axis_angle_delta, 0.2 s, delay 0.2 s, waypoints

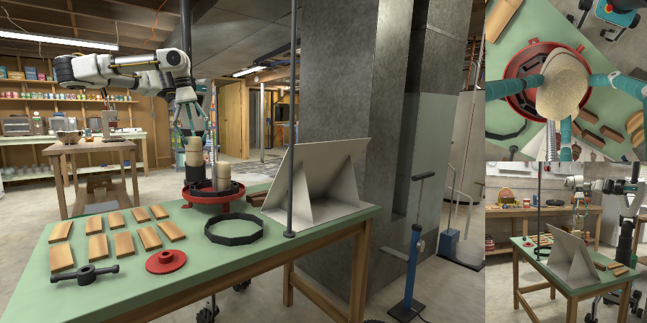R 315 -303 263, 6 15 -99, 22 96 16, 58, tips 0 -37 199, 30 17 199, -29 17 199. Base. Camera 1009 -974 342, -56 81 -18, 82 57 -1

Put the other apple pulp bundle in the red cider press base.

position: 6.6 -3.2 -5.8; rotation: 0.12 0.08 -0.99 11.1; gripper: 4.3; thumb: 0.0 2.1 -0.5; index: -2.0 -1.8 -0.7; middle: 1.8 -1.6 -0.6
base: 0.0 0.0 0.0
